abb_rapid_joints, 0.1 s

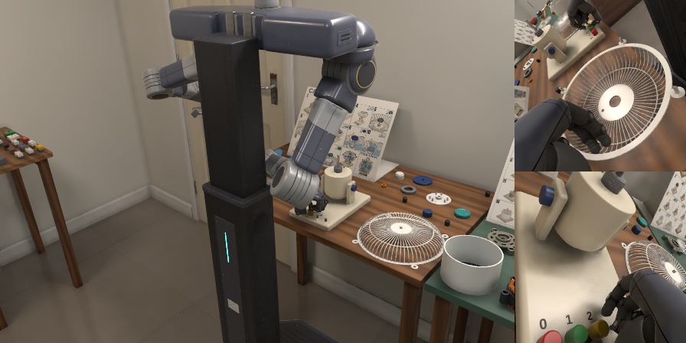R joints 9 -38 -61 90 -76 -81 106, 161 -26 28, 5 -4 -100, 77 -63 7, 16, tips 17 25 106, 17 68 108, 7 43 72, -10 40 62, -22 40 56. L joints 104 67 -112 77 106 -80 -120, 245 433 92, 0 0 -100, 1 100 0, 26, tips 15 -26 125, 24 -67 125, 6 -67 125, -9 -40 66, -21 -39 60. Torso joints 712. Base. Camera -843 -822 811, 63 64 -44, 69 -72 -6
T_ROB_R: MoveAbsJ [9.2,-38.4,-60.6,90.1,-75.6,-80.8,106.4], vmax, fine, tool0;
T_ROB_R: g_MoveTo 15.6;
T_ROB_R: Set_thumb [16.7,24.8,106.0];
T_ROB_R: Set_index [17.0,68.2,108.1];
T_ROB_R: Set_middle [6.6,42.7,71.9];
T_ROB_R: Set_ring [-9.8,39.9,61.9];
T_ROB_R: Set_little [-21.9,40.1,56.2];
T_ROB_L: MoveAbsJ [104.2,67.0,-112.0,76.8,105.8,-80.5,-119.7], vmax, fine, tool0;
T_ROB_L: g_MoveTo 26.3;
T_ROB_L: Set_thumb [15.1,-25.9,124.6];
T_ROB_L: Set_index [23.9,-67.0,125.2];
T_ROB_L: Set_middle [6.0,-67.4,125.4];
T_ROB_L: Set_ring [-9.5,-40.2,66.3];
T_ROB_L: Set_little [-21.3,-39.2,60.1];
Set_torso [711.7];
Set_base [0.0,0.0,0.0];

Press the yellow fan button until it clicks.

T_ROB_R: MoveAbsJ [8.9,-39.0,-60.8,91.5,-75.9,-81.5,105.5], vmax, fine, tool0;
T_ROB_R: Set_thumb [16.6,24.6,106.5];
T_ROB_R: Set_index [16.9,68.3,108.1];
T_ROB_R: Set_middle [6.6,43.3,73.3];
T_ROB_R: Set_ring [-9.8,39.0,64.3];
T_ROB_R: Set_little [-21.8,40.1,57.6];
T_ROB_L: g_MoveTo 26.1;
T_ROB_L: Set_thumb [15.2,-26.0,124.6];
T_ROB_L: Set_index [23.8,-66.4,125.2];
T_ROB_L: Set_middle [5.9,-67.2,125.4];
T_ROB_L: Set_ring [-9.5,-40.3,66.4];
T_ROB_L: Set_little [-21.2,-39.2,60.1];
Set_base [-0.1,0.0,0.0];
